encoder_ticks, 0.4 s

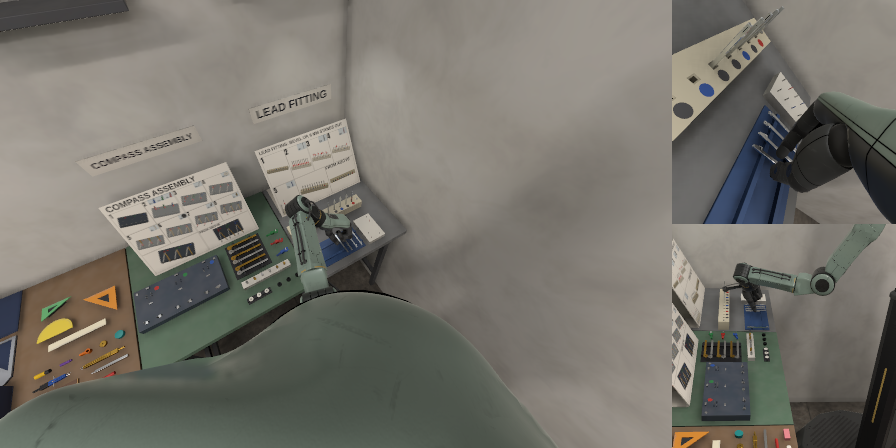R joints -29 21 72 -42 -100 67, 582 124 835, -23 -23 -95, 65 -76 3, 1, tips 19 42 149, 22 70 150, 8 52 89, -13 49 80. Torso joints 721. Base. Head 14 56. Camera 99 18 1689, 54 14 -83, 25 -97 0
1715,2292,2871,1567,909,2809,1,19,42,149,22,70,150,8,52,89,-13,49,80,721,0,0,2048,2211,2687

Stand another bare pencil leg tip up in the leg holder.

1715,2291,2865,1568,916,2816,1,19,42,149,22,71,150,8,52,89,-13,49,80,721,0,0,2048,2211,2687
